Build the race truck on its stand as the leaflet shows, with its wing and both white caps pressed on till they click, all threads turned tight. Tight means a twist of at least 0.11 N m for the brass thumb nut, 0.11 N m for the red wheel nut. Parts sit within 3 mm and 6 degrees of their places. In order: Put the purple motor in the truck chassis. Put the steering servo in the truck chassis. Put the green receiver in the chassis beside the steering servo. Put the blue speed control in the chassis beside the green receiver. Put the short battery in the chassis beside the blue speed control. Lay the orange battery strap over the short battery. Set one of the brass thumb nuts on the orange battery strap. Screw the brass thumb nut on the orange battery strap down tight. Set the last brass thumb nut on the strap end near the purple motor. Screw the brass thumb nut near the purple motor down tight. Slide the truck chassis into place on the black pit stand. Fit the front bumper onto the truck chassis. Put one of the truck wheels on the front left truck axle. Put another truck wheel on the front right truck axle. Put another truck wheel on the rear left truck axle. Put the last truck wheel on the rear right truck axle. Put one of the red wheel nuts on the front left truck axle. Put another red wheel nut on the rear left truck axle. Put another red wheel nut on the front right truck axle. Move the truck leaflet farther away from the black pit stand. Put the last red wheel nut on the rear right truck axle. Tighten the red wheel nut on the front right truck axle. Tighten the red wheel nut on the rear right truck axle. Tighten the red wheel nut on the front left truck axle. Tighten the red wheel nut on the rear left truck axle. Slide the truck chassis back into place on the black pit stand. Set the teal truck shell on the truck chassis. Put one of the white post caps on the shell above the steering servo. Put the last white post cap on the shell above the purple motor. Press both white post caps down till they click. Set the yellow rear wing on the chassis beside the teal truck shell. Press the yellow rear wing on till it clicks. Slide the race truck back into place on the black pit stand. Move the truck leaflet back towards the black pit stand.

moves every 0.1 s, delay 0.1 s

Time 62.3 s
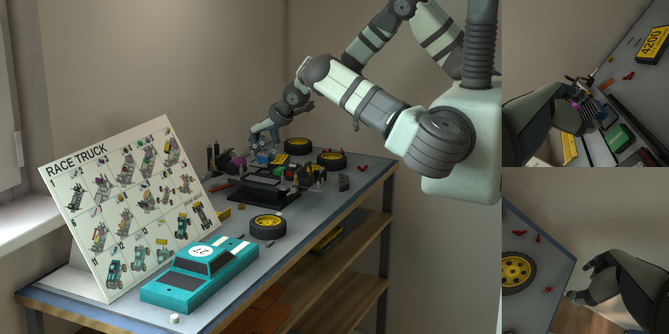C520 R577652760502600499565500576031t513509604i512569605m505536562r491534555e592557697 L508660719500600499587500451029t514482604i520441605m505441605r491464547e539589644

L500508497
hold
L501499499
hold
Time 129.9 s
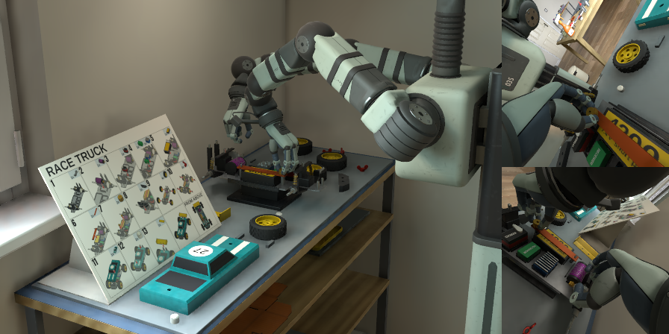C520 R493653728522598496449507414015t514520591i514559591m505537562r492534555e564599743 L518662697501600501429500570011t512474604i520451605m504450605r491464547e536574666

L501500498500499500500t501500500i500499500m500500499
L501500498500490500500t501500500m500499500
L501500499500478500500t501500500i500499500m500499500
L501500498500464500500t500500499i500499500m500499500
L501500498501455500500t500502500i500497500m500497500
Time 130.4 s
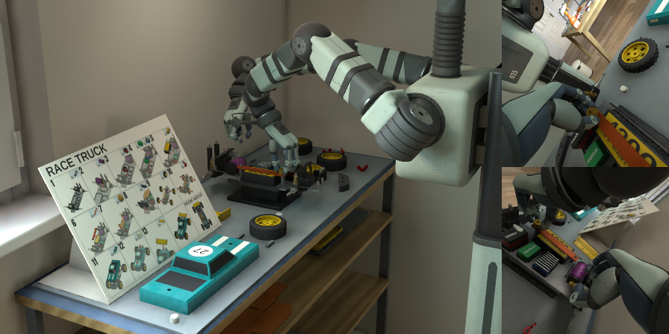C520 R493653729522598496449507414015t514520591i514559591m505537562r492534555e564599743 L519662697500600500416500554014t512476605i520449605m504449605r491464547e530574660

L501500499501451500500t500504500i500493500m500495500r500501502
L502499499500450500500t501504500i500494500r500501504e474498453
L502499499500449500500t500502499m501497500r500502505
L501499499501450500500t501500500r500501505
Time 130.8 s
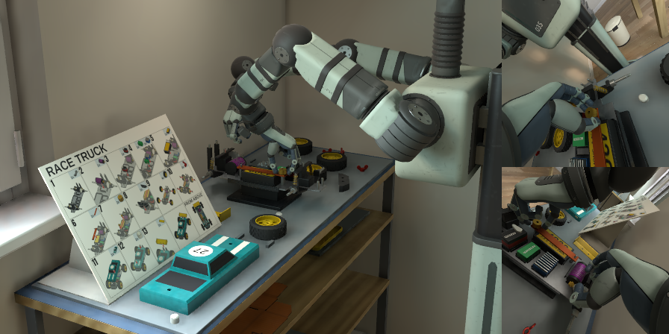C520 R493653728522598496449507414015t514520591i514559591m505537562r492534555e564599743 L519662697500600500401500486024t513480605i520443605m504444605r491465550e520572640

L501499500501450500500t500499500r500501504
L501499500500449500500r500500503
L501499501500450500500
L501499501500449500500
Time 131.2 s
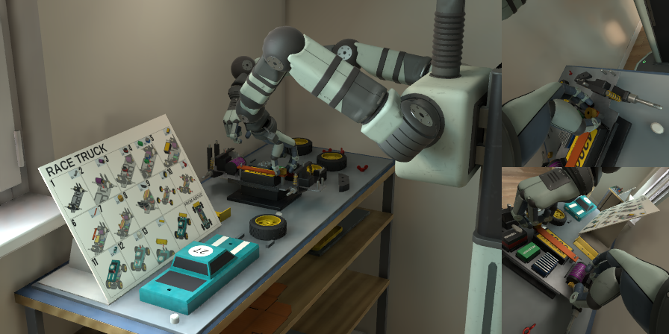C520 R493653728522598496449507414015t514520591i514559591m505537562r492534555e564599743 L519662696499600500435499424024t513479604i520442605m505443605r491466555e518569624

L501499501500449501500
L501499501500449501500
L500499501501449501500
L500499501501449500500
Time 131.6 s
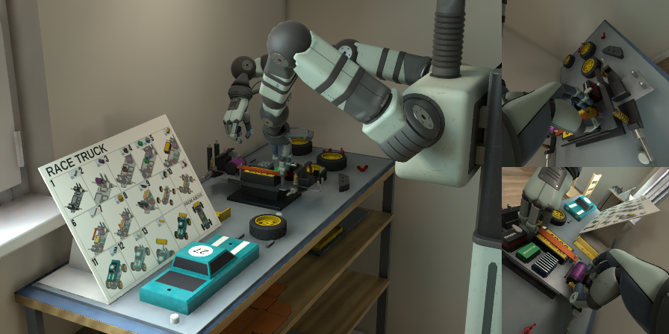C520 R493653728522598496449507414015t514520591i514559591m505537562r492534555e564599743 L519662696499600498502498400024t513479604i520442605m505443605r491466555e522564621

L500499501500450500500
L501500501500451500500e520491544
L501499501500450501500e517500547
L500499500501450500500
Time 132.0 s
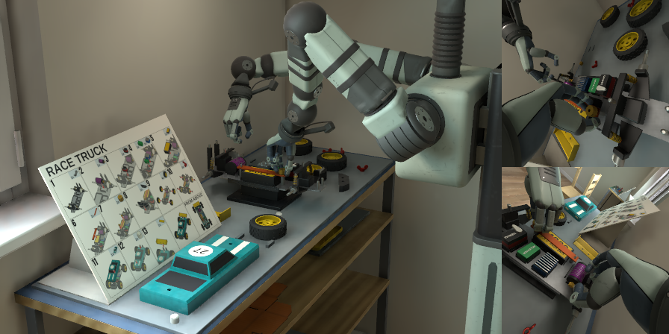C520 R493653728522598496449507414015t514520591i514559591m505537562r492534555e564599743 L519662697499600498560499420024t513479604i520442605m505443605r491466555e529559633

L500499500501448501500
L500499500500448501500
L501499500500448500500
L500500500501449500500e513518535
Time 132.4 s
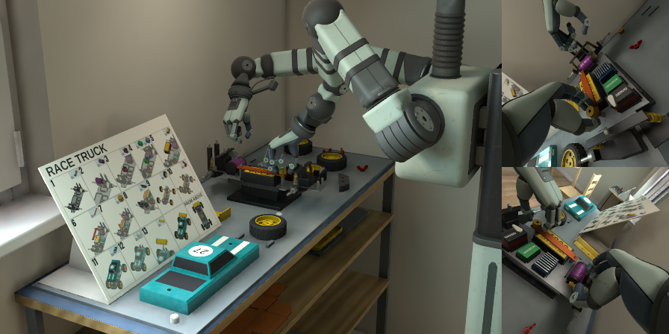C520 R493653728522598496449507414015t514520591i514559591m505537562r492534555e564599743 L518661697500600498599500488024t513479604i520442605m505443605r491466555e543561658

L500500499500454500500
L501500499500463500500e501519521
L501500498500477500500
L501500498500490500500
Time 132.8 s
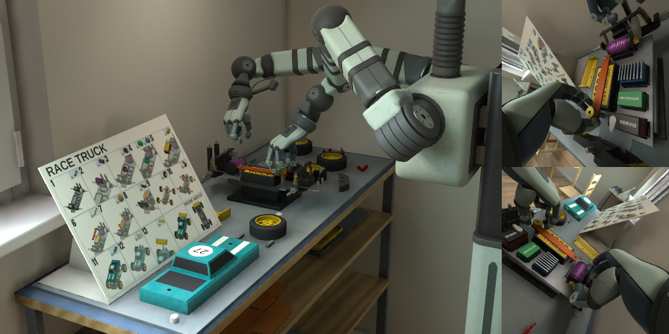C520 R493653729522598496449507414015t514520591i514559591m505537562r492534555e564599743 L518661697501600498589500546024t513479604i520442605m505443605r491466555e544567666

hold
hold
hold
Lt500496500i500503500m500503500
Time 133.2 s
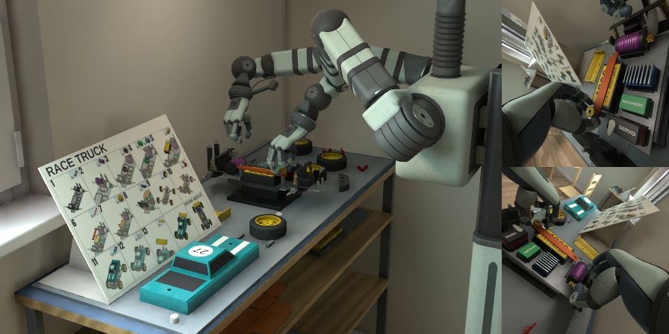C520 R493653728522598496449507414015t514520591i514559591m505537562r492534555e564599743 L518661697501600498586500550023t513479604i520443605m505443605r491466555e544567667

Lt500495500i500504500m500504500
Li500504500m500504500
Lt500496500i500504500m500504500
Lt500501500i500504500m500504500
Li500504500m500504500
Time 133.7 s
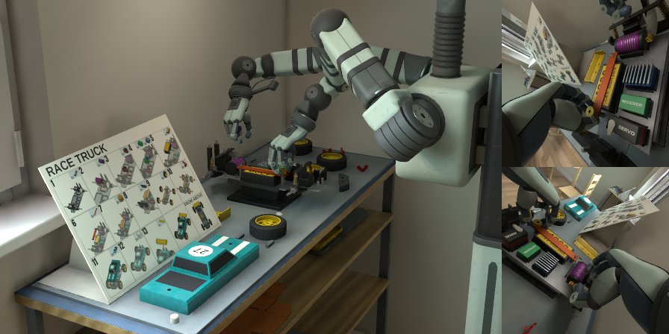C520 R493653728522598496449507414015t514520591i514559591m505537562r492534555e564599743 L518661697501600498587500550015t513475605i520448605m505448605r491466555e544567667

Lt500497499i499500500m500501500
Lt501490498i499502499m500502499r500500499
Lt501484496i499504499m500504498r500500497
Lt501483495i499506498m499506497
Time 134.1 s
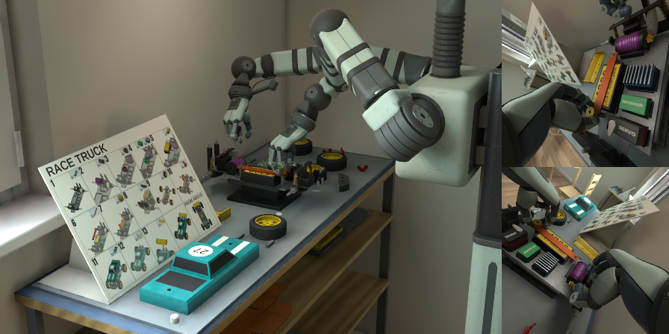C520 R493653728522598496449507414015t514520591i514559591m505537562r492534555e564599743 L518661697501600498587500550013t513474604i520449605m505449605r491466555e544567667

L500499499500509500500i499507498r500500498
L500499499500521500500t502484495i499508498m499508497r500500498
L500499499501534500500i499508497r500500498e491488481
L500499499501544500500r500500498
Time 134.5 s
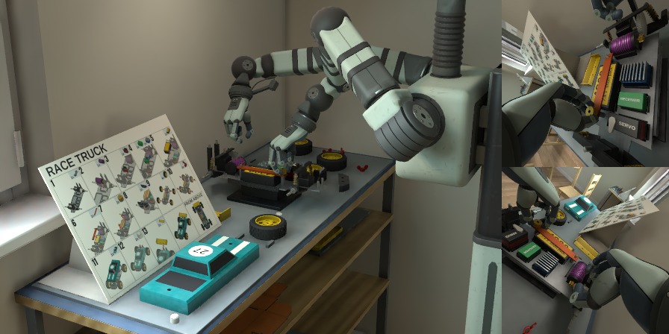C520 R493653729522598496449507414015t514520591i514559591m505537562r492534555e564599743 L518662697501600498593500538011t512473604i520449605m504450605r491466552e544566665

L501499499500549500500
L501499499500550500500m501506497r500499498
L501499500500549500500e468497453
L501499500500548500500
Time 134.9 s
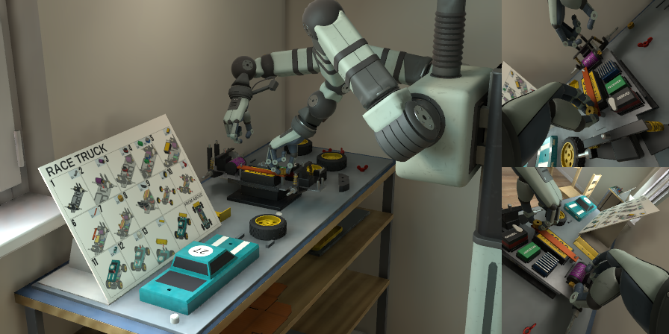C520 R493653728522598496449507414015t514520591i514559591m505537562r492534555e564599743 L518661697500600498593499464011t513473605i521449605m505450605r491465549e535560647

L502500499500549500500r500499498e469506445
L502500499500549500500e480503452
L502499500500549500500
L503499500500550500500
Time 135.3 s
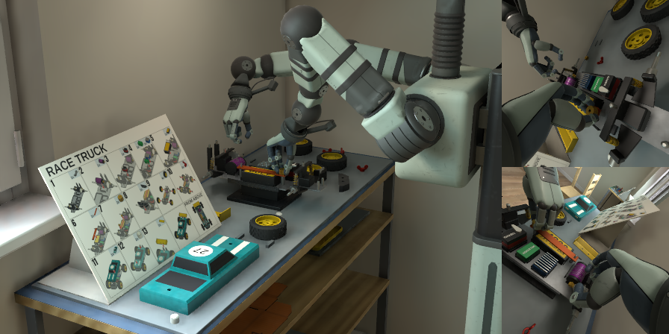C520 R493653728522598496449507414015t514520591i514559591m505537562r492534555e564599743 L518662697499600498556499417011t513472604i521448605m506450605r491464547e527561630

L502499500500552500500
L503499499500552500500
L503499499500552500500
L503499499500551500500
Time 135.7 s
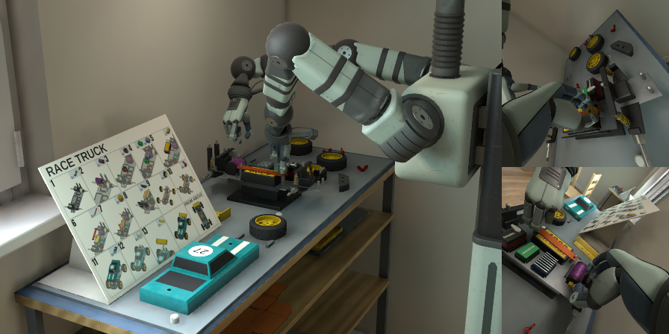C520 R493653728522598496449507414015t514520591i514559591m505537562r492534555e564599743 L518662697499600499487499401011t513472604i521448605m506449605r491464547e519568618

L502499499500551501500
L502499499500551500500
L502499499499551500500
L502499499499551500500
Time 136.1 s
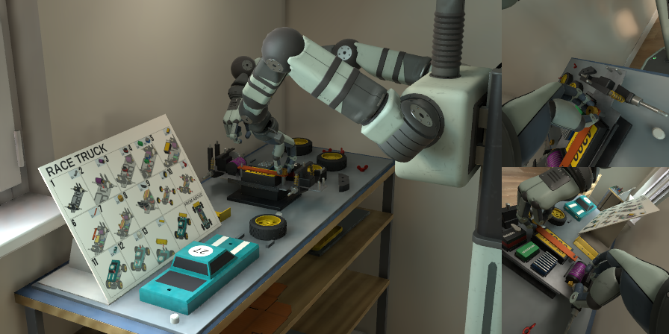C520 R493653728522598496449507414015t514520591i514559591m505537562r492534555e564599743 L519662697499600501419500441011t513472604i521448605m506449605r491464547e518571632

L502499498499551500500
L501499498500551500500
L501499498500551500500
L501499498500551500500
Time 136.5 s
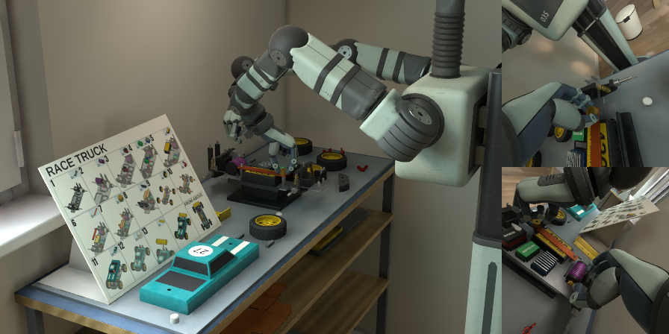C520 R493653729522598496449507414015t514520591i514559591m505537562r492534555e564599743 L519662697500600501401500511011t513472604i521448605m506449605r491464547e525573651

L501499498499546500500
L500499498499538500500
L500499498500526501500
hold
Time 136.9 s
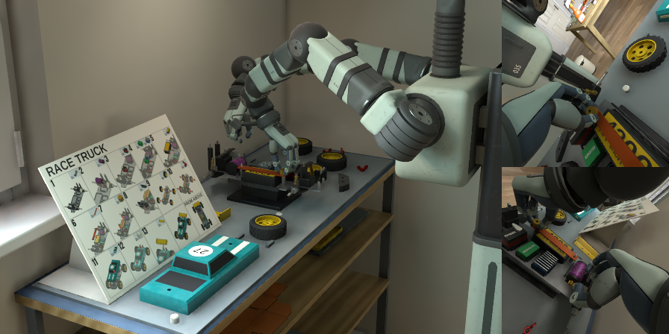C520 R493653729522598496449507414015t514520591i514559591m505537562r492534555e564599743 L519662697501600500425501566011t513472604i521448605m506449605r491464547e536574665

L500499497500503500500
hold
L500499498500499500500
L500499497t501492498i499504499m500504499
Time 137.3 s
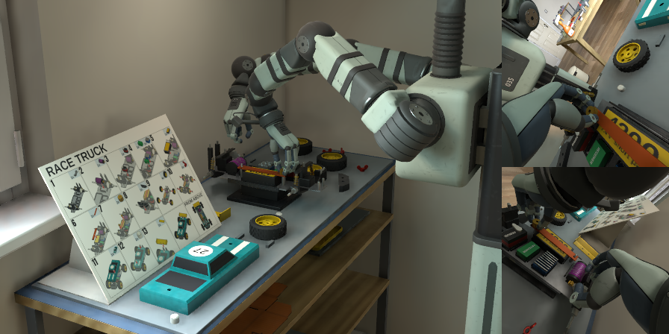C520 R493653729522598496449507414015t514520591i514559591m505537562r492534555e564599743 L519662697501600500430500571011t513472605i521449605m506449605r491464547e537574666

Lt501500500i500499500m500501500
L499498497500492500500t500501500m500499500
L499499497500481500500i500499500
L500500497501468500500t500500499i500499500m500499500
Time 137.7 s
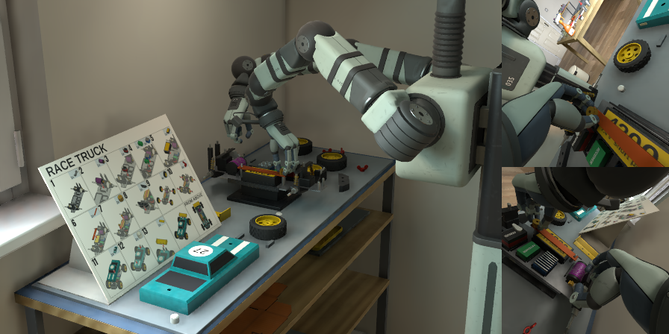C520 R493653729521598496449507414015t514520591i514559591m505537562r492534555e564599743 L519661697501600500425500566015t512475605i521447605m506448606r491464547e534574663

L501500498501457500500i500498500
L501499498500451500500t501505500i500495500m500495499
L501499499500449500500t500504500i500496500m500495499r500501504e471500452
L501499500501449500500
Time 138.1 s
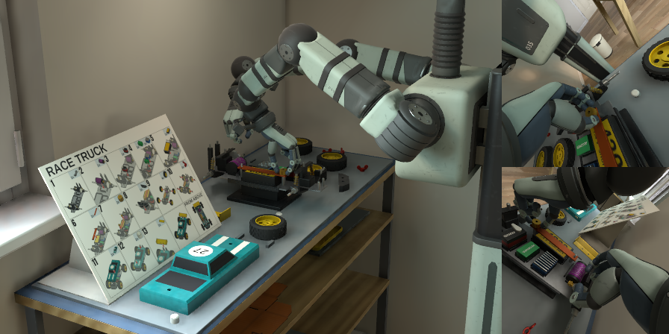C520 R493653728522598496449507414015t514520591i514559591m505537562r492534555e564599743 L519662696500600500401500511020t513477604i521444605m506444605r491464547e522573646

L501499500501449500500i499500500m500499500r500500505
L502499500500450500500i499500500r500501505
L502499500500450500500
L501499500500450500500
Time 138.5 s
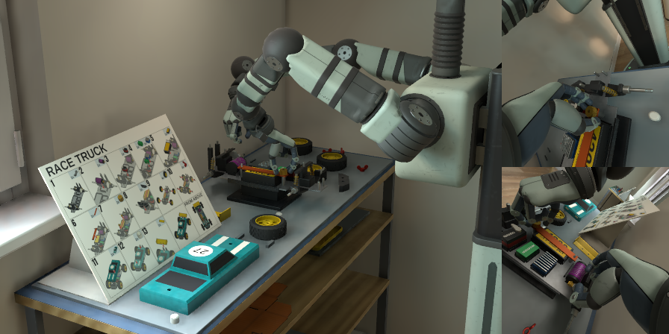C520 R493653728522598496449507414015t514520591i514559591m505537562r492534555e564599743 L519662696499600500419499441024t513479604i520443605m506442605r491466554e517571627

L501499500501449500500r500500501
L501499501501449501500
L501499501500449501500e505493490
L500499501500449500500
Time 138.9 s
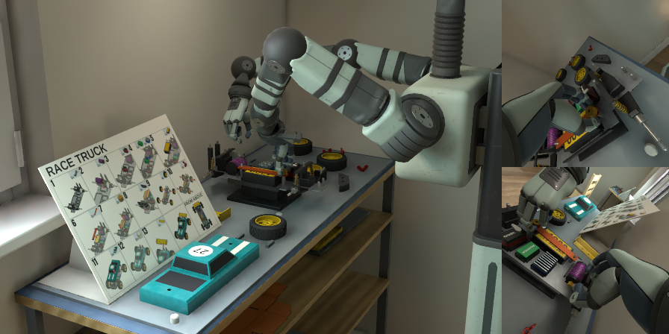C520 R493653728522598496449507414015t514520591i514559591m505537562r492534555e564599743 L519662696499600500470499405024t513479604i520443605m506442605r491466555e518569618

L500499501500449500500
L500500501500450500500
L501499501501452501500e523483545
L501499501501453501500e524489550
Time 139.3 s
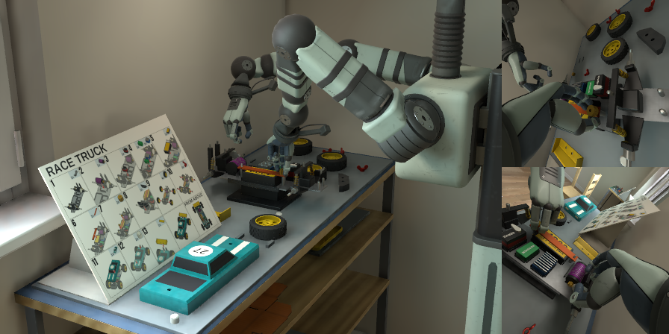C520 R493653728522598496449507414015t514520591i514559591m505537562r492534555e564599743 L518662696499600498548499412024t513479604i520443605m506442605r491466555e526561630

L501499501500453500500
L500499500500452500500
L500499500500450501500
L500499500501449501500
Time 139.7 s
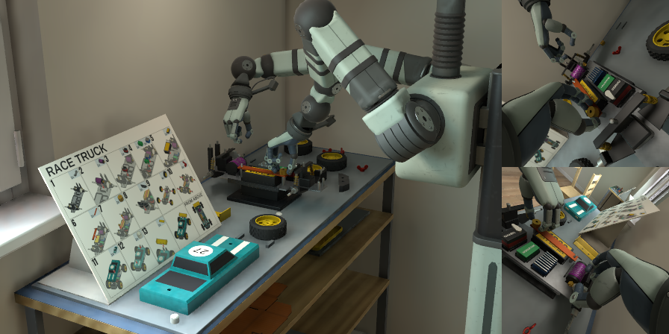C520 R493653728522598496449507414015t514520591i514559591m505537562r492534555e564599743 L518661696500600498592499462024t513479604i520443605m506442605r491466555e540558652

L500500499501448500500e516516537
L500500499501451500500
L500500498500459500500
L501499498500470500500e499516516
